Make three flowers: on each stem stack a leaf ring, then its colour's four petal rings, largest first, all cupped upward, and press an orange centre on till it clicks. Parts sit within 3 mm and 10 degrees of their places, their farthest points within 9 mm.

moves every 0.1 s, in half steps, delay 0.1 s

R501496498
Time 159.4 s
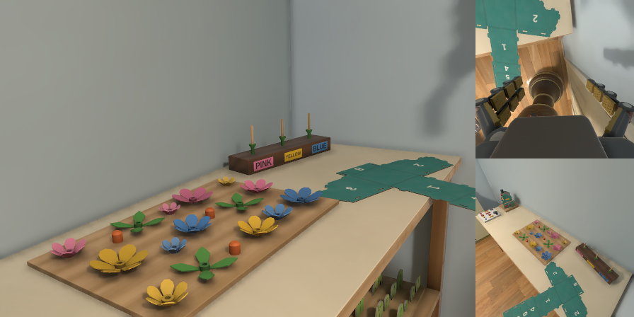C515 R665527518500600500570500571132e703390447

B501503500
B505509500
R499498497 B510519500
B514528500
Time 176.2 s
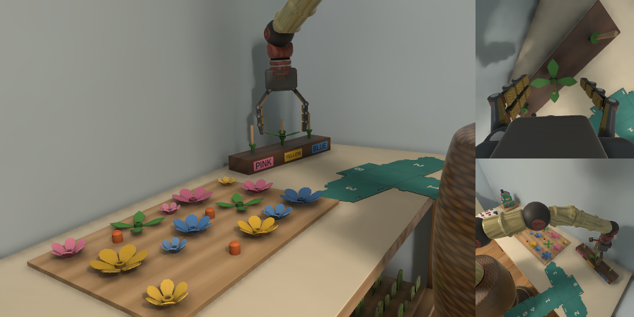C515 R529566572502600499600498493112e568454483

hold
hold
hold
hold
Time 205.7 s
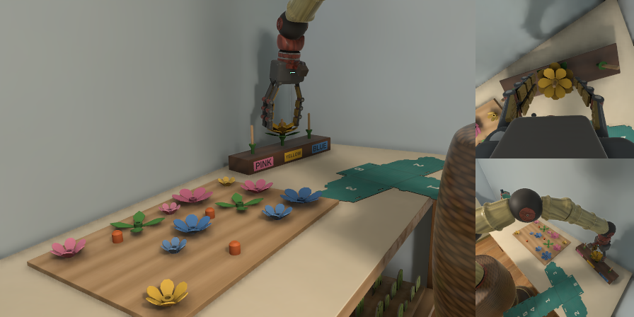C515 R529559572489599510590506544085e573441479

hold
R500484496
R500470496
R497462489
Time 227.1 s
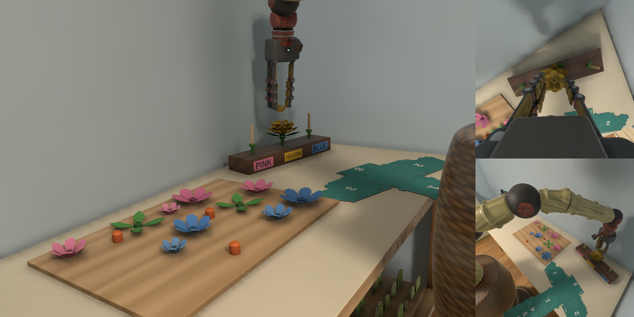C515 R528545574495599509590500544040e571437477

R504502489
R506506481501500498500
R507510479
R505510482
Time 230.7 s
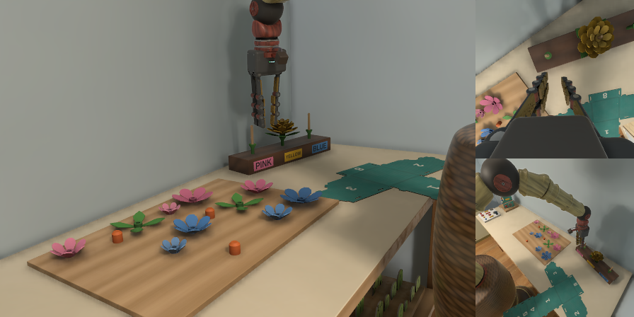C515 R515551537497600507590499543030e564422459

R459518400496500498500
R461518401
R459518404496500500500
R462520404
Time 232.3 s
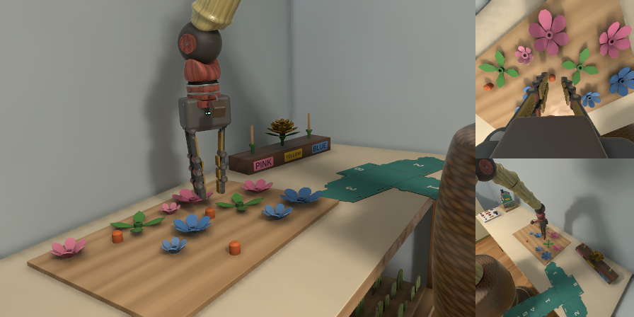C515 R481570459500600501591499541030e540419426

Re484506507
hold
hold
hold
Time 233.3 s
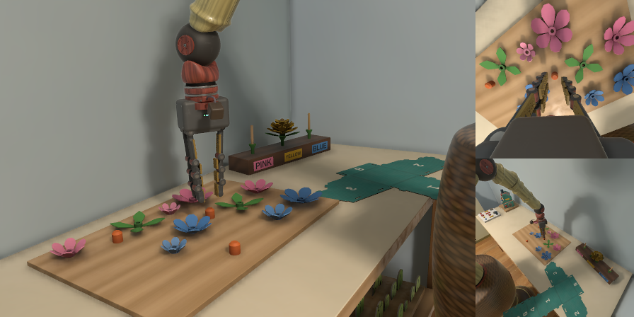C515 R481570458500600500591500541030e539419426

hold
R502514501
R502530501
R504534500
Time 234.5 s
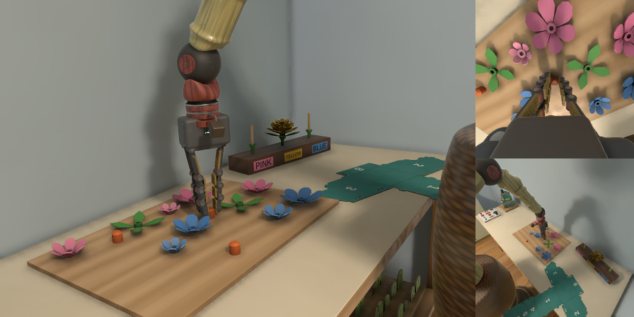C515 R481579458500600500591500541018e536425428

R503492499
R503482499
R504470502
R505460507500498500500
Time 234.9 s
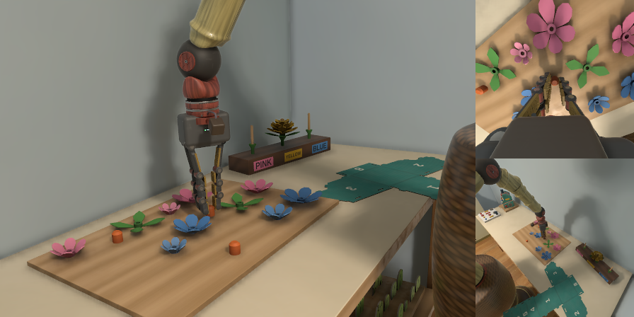C515 R481576458500600500591500541017e537424427

R511456517
R520452543500496500500
R529454568500494500500
R537456586500492500500
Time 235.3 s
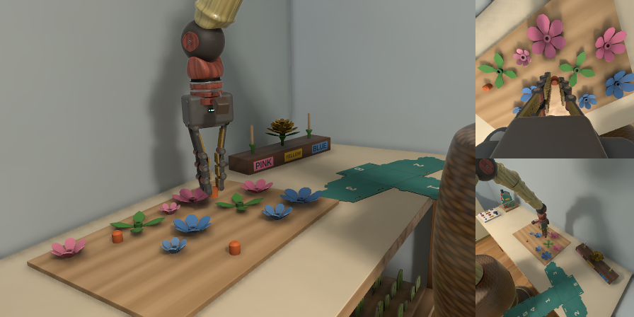C515 R483568464500600500590500543017e541418428

R540460593500494500500
R541464596500494500500
R541466596501494498500
R542468598501494498500
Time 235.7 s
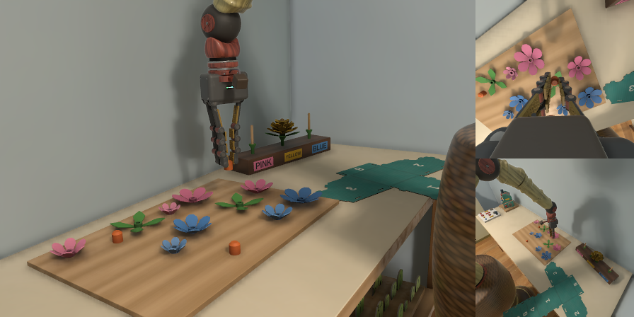C515 R491560485499600499588501548017e549416436

R542468598503492499500
R544470599502492501500
R544474599500494500500
R543474601500494500500
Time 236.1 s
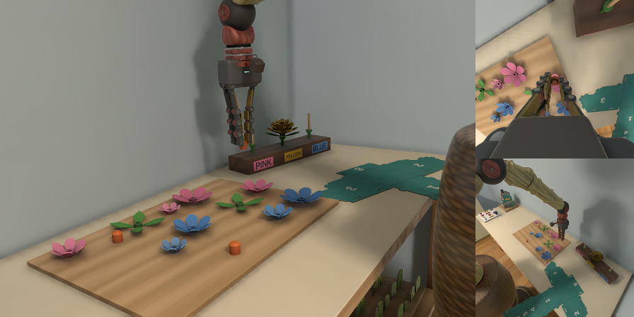C515 R500554506500600499585501552016e555416446

R542474598503494499500
R542476598503494499500
R542478598501494498500
R544480599500494500500
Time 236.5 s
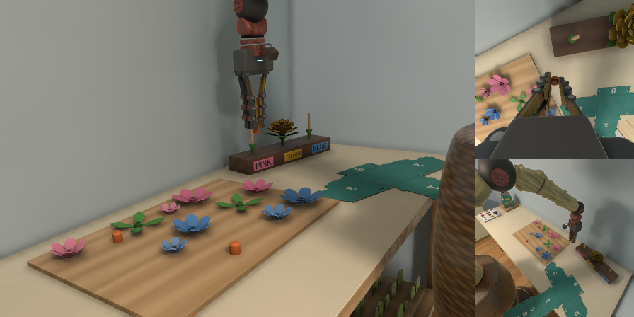C515 R509549528500600499583500556016e560420456

R544482599502494501500
R544482599502492501500
R542484598503492499500
R540488597503494499500
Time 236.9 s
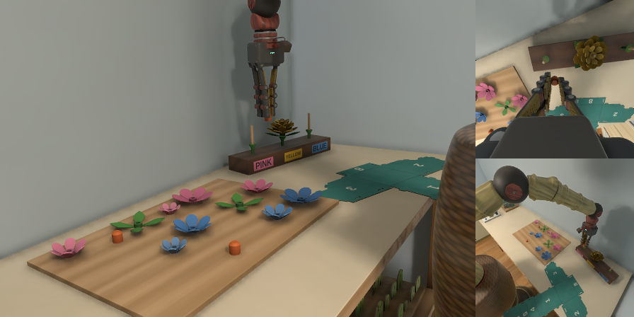C515 R518546550500600499580501561016e564428467

R538490592502494501500
R533492577502494501500
R527496563503494499500
R517498539503494499500
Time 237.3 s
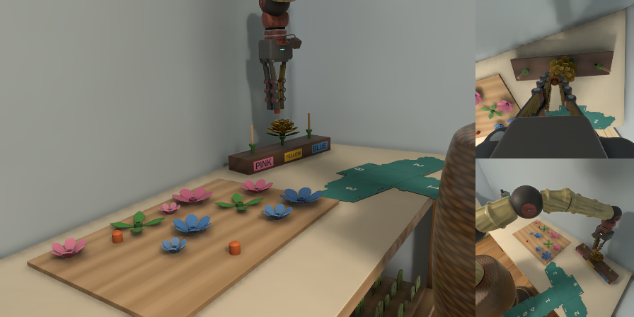C515 R526545569500600499577501564016e568440478

R511496522
R505494507
hold
hold
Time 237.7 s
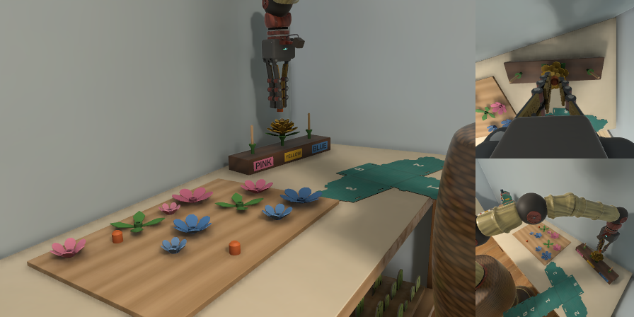C515 R528545574500600500576500566016e569446481

hold
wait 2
R498496495
hold
R499498493
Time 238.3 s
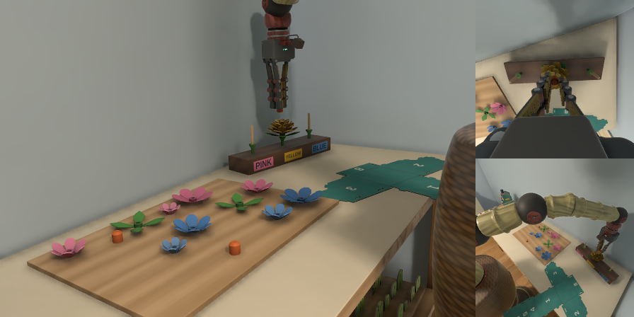C515 R527545574500600500576500566016e569446481

hold
R500496496
hold
R501498494
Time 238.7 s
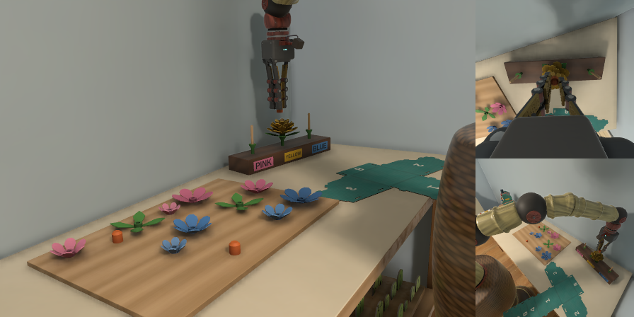C515 R527545574500600500576500566016e569445481

R506502489
R507506488501500498500
R507508488
R506508489
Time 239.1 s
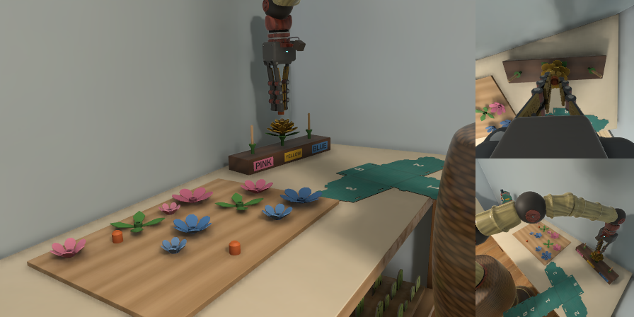C515 R528547573501600500576499566016e569444481

R504508493
R502506496
R500506496
R499504497
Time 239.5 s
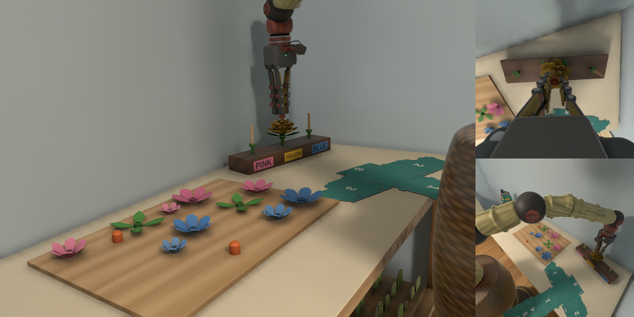C515 R529549572501600500576499566016e569445481

R500504496
R500506496
R500508496
R500510496
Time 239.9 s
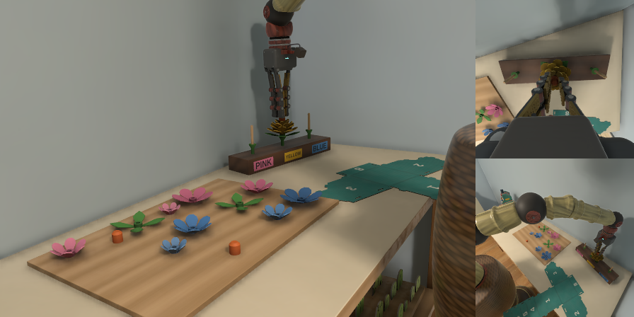C515 R529551572501600500576499566016e569445481

R502514496
R502520496
R501526494
R501532494
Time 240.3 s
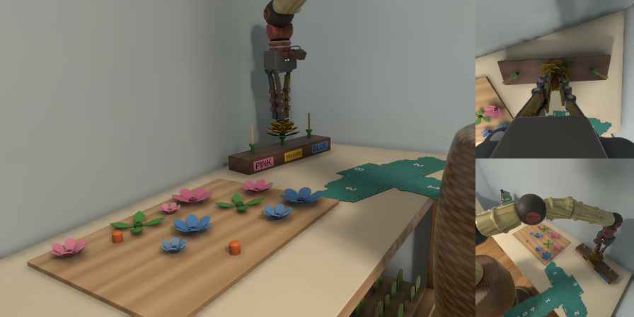C515 R529552572501600501576499566016e569447481

hold
hold
R502520496
R502510496
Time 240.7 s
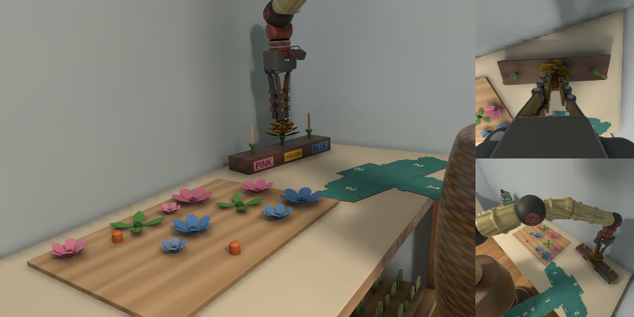C515 R529552572501600501576499566016e568448482

R502500496
R502494496
R502492496
hold
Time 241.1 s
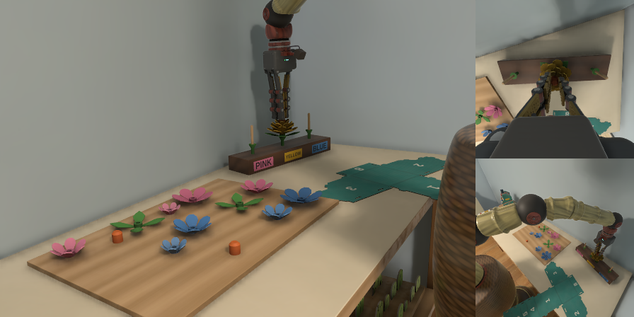C515 R529552572501600500575499566016e569447481

hold
R500490496502500501512
hold
hold
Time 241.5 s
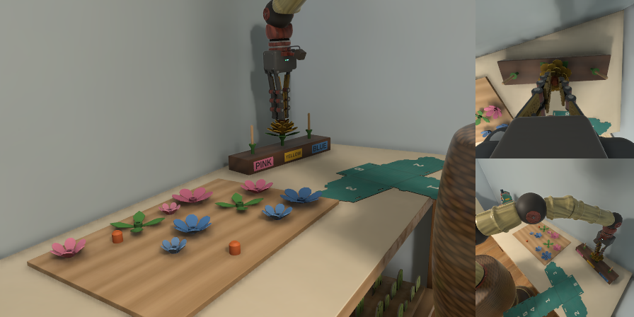C515 R529552572501600501575499566016e569446481

hold
R502496496
hold
hold
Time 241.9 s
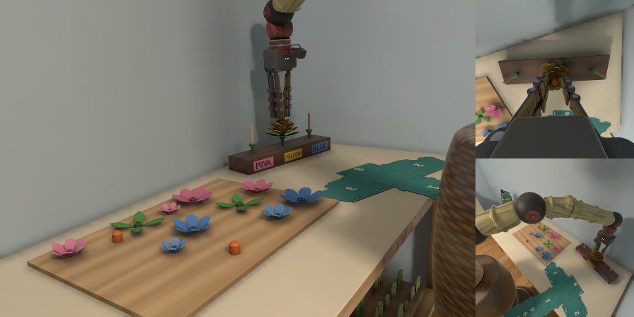C515 R529551572501600501575499566028e569445481

hold
hold
R500484496
R500472496500500500540
R496464491500502500540
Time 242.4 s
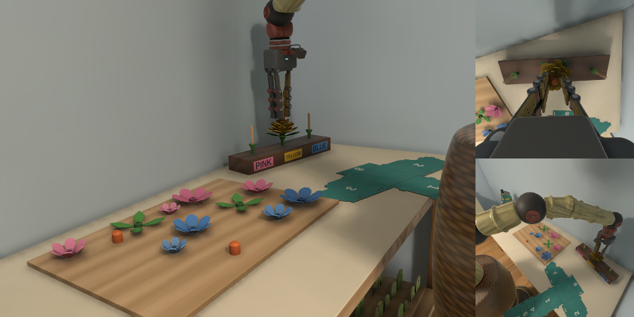C515 R529551572501600501575499566028e569445480

R491468479500504500540
R475478459500508500540
R461490438500510500540
R449502422500510500540
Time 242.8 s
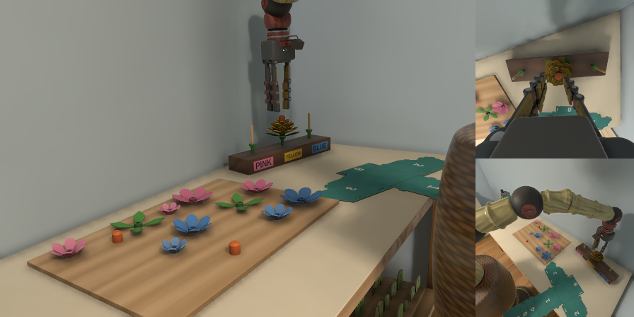C515 R526545568500600501578499563043e568439477

R443508412500510500540
R441512408500510500540
R440512410500510500540
R442514411498512499537
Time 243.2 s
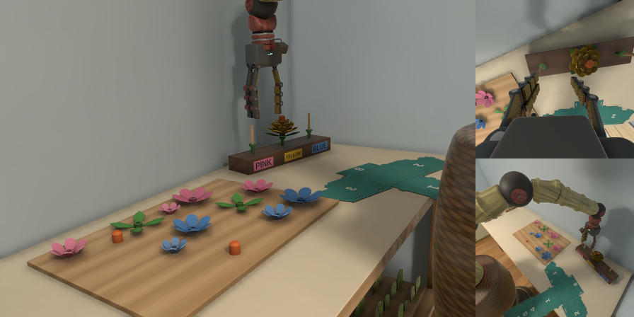C515 R514547550501600501582499557078e563431468

R442516411497512501500
R443518409499510502500
R443516409499510502500
R443518409500510500500
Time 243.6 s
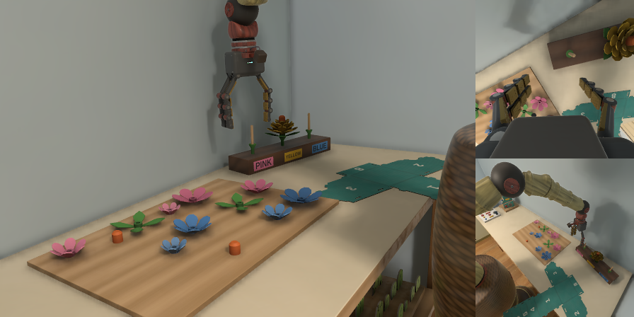C515 R501552531501600501587499550113e556427459

R443518412500510500500
R443520412499510502500
R443518414499510502500
R443520412497510501500
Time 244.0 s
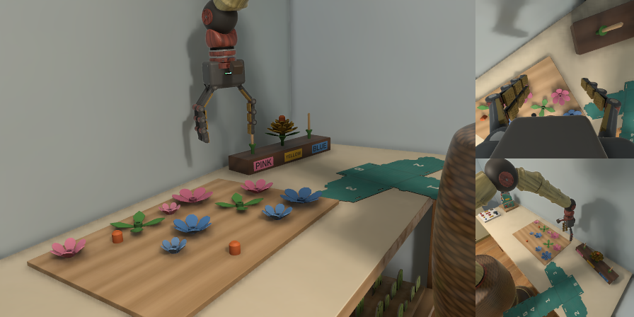C515 R488556512501600501590499543115e548425450

R443520412497510501500
R445520413499512502500
R445518413499512502500
R445518413499510502500
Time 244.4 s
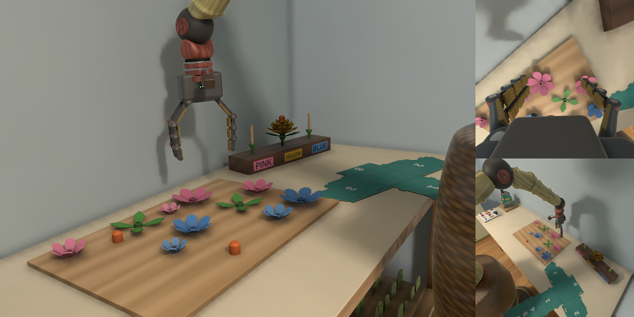C515 R475561493501600501594499535115e541426442

R444520415499510502500
R444522415499510502500
R445520413499510502500
R445520413499510502500
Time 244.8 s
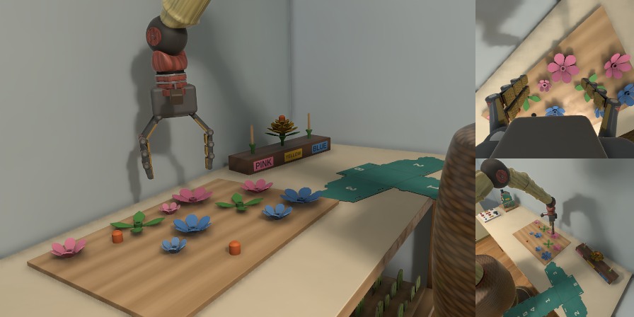C515 R463566474501600501596499527115e532429433

R444516415499510502500
R451516423499510502500
R460512437499510502500
R474508456499508502500
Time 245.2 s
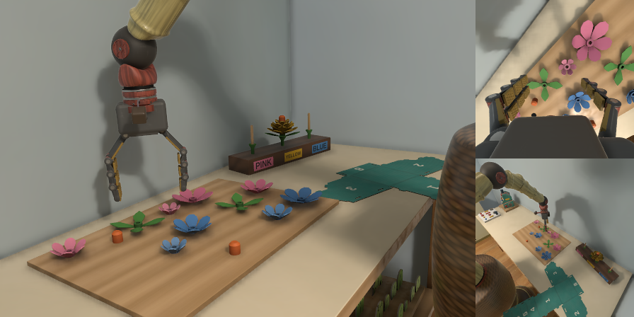C515 R450571456501600501598499520115e525433424

R485502473499506502500
R495498488
hold
hold
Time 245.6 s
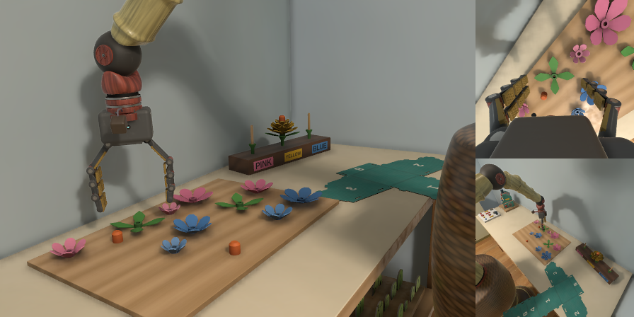C515 R446573449500600500599500515115e522435421

hold
R503496499
hold
R505496503
hold
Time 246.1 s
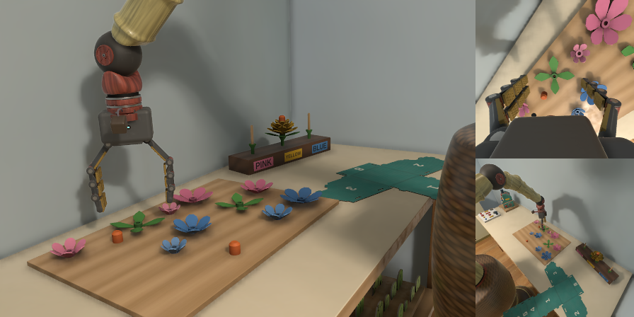C515 R446573449500600500599500515115e522435421

hold
hold
R503514499
R502532501
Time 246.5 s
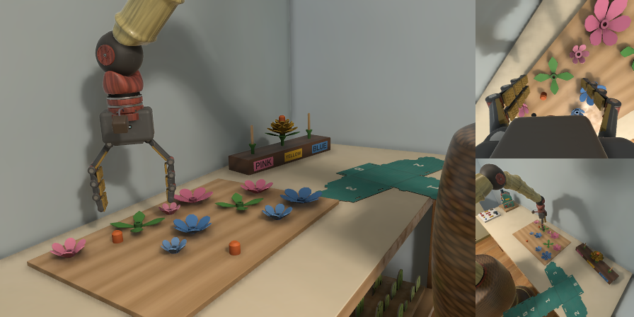C515 R446573450500600500599500515115e522435421

R502542501500498500500
R502536501
R504520500
hold
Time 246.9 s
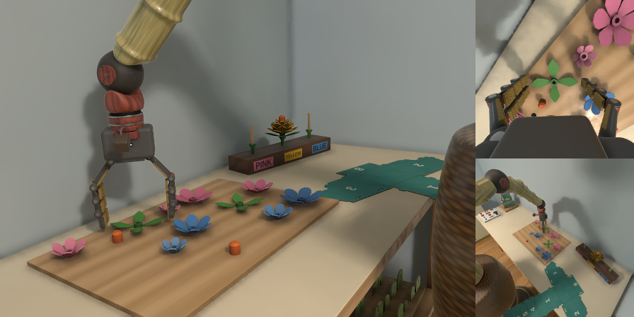C515 R446582450500600500599500516115e520441422

hold
R503494499500500500483
hold
hold
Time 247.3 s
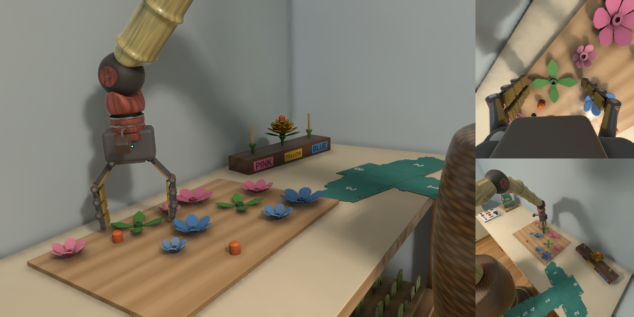C515 R446582450500600500599500516115e520441422

hold
hold
hold
hold
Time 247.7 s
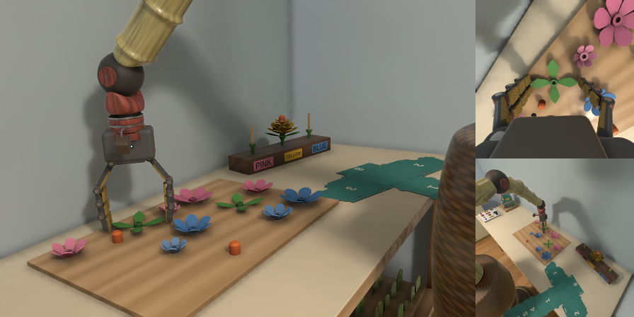C515 R446582450500600500599500516102e520441422

R503498499
hold
R503502499
R503496499
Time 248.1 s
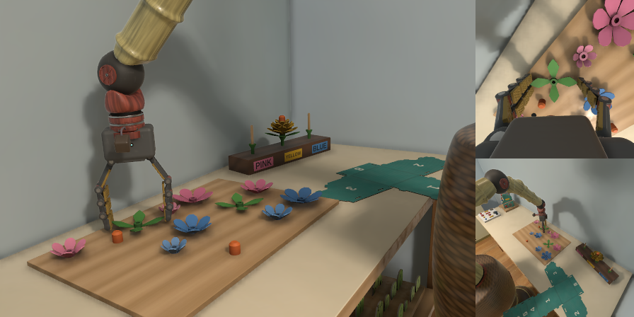C515 R446581450500600500599500516100e520441422

R503486499
R504474500500500500497
R509460505
R515450515499502502500
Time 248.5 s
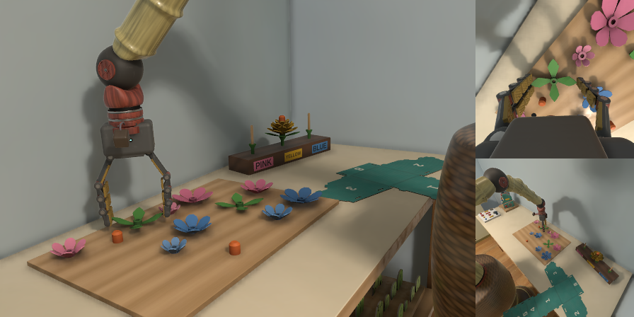C515 R446578450500600500599500516098e520439422

R528448540499504502500
R542448564500506500500
R552450579500506500500
R557452584500506500500
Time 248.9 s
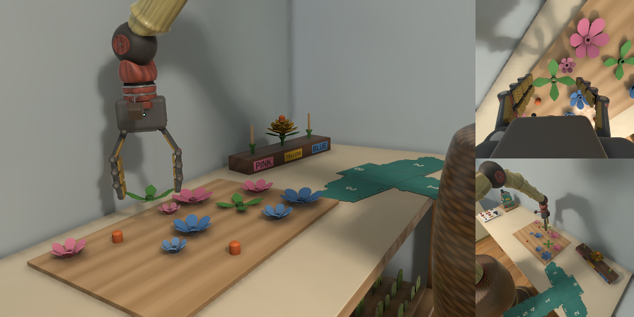C515 R453568460499600500599501513096e526432425

R559458587
R558460589501504498500
R559462587501506498500
R558462589501506498500
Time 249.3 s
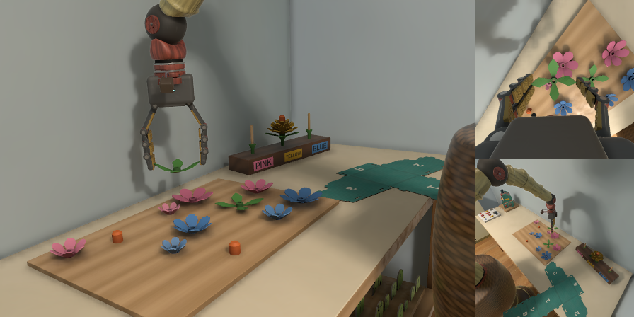C515 R465559479500600500600500509096e535426433

R560464590501504498500
R562468591500504500500
R562470591500506500500
R560472590
